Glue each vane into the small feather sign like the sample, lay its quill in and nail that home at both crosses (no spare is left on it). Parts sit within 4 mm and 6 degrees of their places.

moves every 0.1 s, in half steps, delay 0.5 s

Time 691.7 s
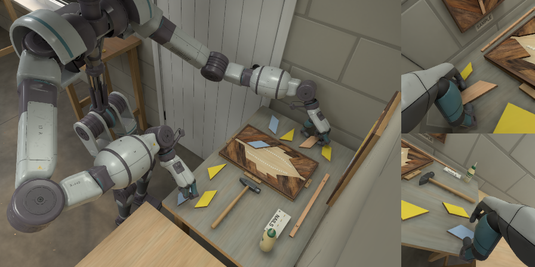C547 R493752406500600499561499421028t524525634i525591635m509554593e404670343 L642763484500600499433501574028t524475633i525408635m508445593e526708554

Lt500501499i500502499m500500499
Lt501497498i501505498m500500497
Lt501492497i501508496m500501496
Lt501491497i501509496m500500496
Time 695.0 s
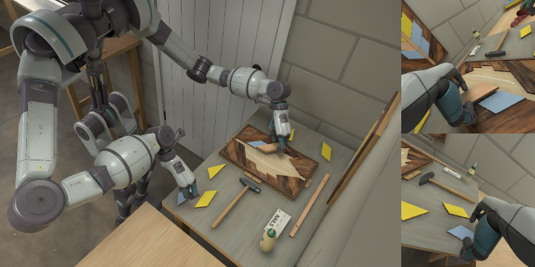C547 R493752406501600499561499421028t524525634i525591635m509554593e404670343 L594753466502599487481513597019t525470634i526416636m508444579e508723570

L500514500
L499510504
L500504506502500499500
L501500504506500500500
R500504500 L503500503509498502500
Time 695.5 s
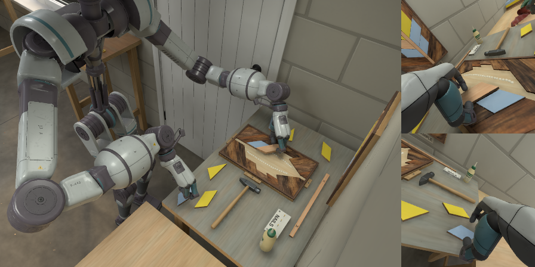C547 R493752406500600499561499421028t524525634i525591635m509554593e404670343 L594756465502599487480513597019t525470634i526416636m508444579e507724570

R502522499 L505500503509498502500
R502538499 L505502503509500502500
R502540499e504514505 L504504501511500503500
R500530500e503508503 L504504501513500502500t500491497i502513494
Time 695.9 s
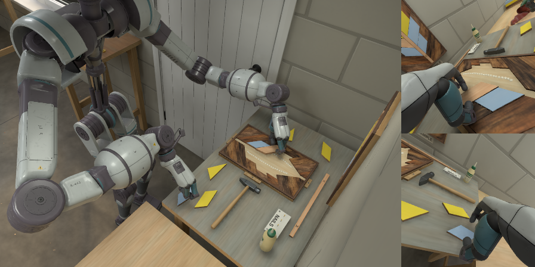C547 R493752406501600499561499421028t524525634i525591635m509554593e404670342 L594757466502599489480511597019t525469634i526416636m508444579e508724570

R500516500 L505502503509500502500
R500506500
L503502503
Rt500502500i500498500 Lt499492497i501509496
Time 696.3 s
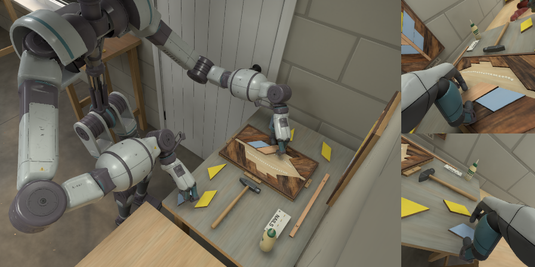C547 R493758406500600499561499421028t524525634i525591635m509554593e404672344 L594757466501600496479504598019t525469634i526416636m508444579e510722568

Rt501506500i501495500 Lt500497499i500503499
Lt500501500i500499500
Ri500495500
Rt500502499i501495500 Lt500502500i500499500
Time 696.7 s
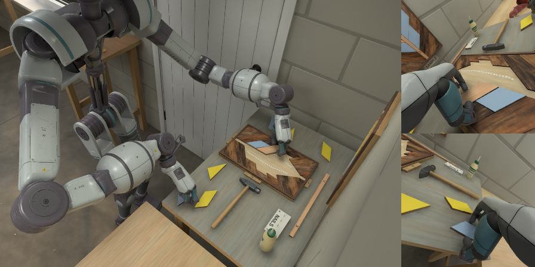C547 R493760406500600499561499421028t524525634i525591635m509554593e404673344 L594758466500600499479501598019t525469634i526416636m508444579e512721567

Ri501495500 Li500499500
Rt500498500i500499500 Lt501504500i500497500
Rt500502498i500497498m500500498 Lt500505500i499492500m500501504
Rt501507498i501494497m500499496 Lt500503499i499495499m500500507
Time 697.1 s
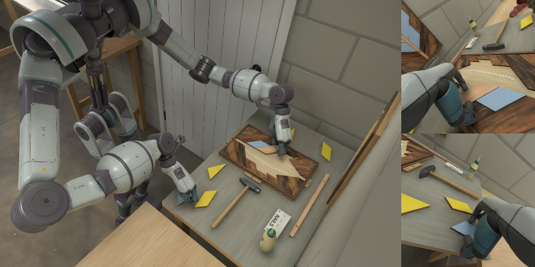C547 R493760406501600499561499421019t524530634i525586635m509554593e404673344 L595758466500600499479500598020t524470634i526415636m508444579e512721567

Rt501509497i502491496 Lm500500507
Rm500500496 Lm500500508
Rt500510497i501488496m500500496 Lm500500506
Ri501488496m500500496 Lm500501505
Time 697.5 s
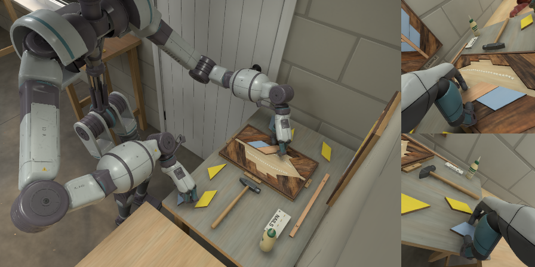C547 R493760406501600499561499421019t524529633i526583635m509554593e404673344 L595758466500600500479500598026t525474634i526411636m508445580e512721567

Rm500500496
Lm500500502
Rm500500496
hold
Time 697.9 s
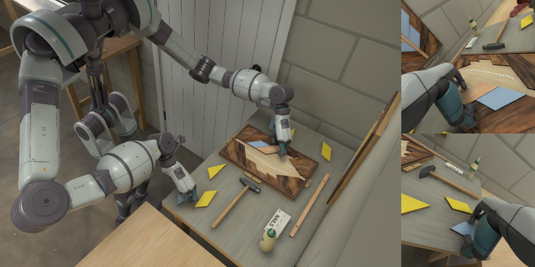C547 R493760406501600499561499421018t525530634i526584635m509554587e404673344 L595758466500600500479500598027t524475633i525409635m508445590e512721567

Rm500501497
L498498501
hold
Rt500511496m500501499
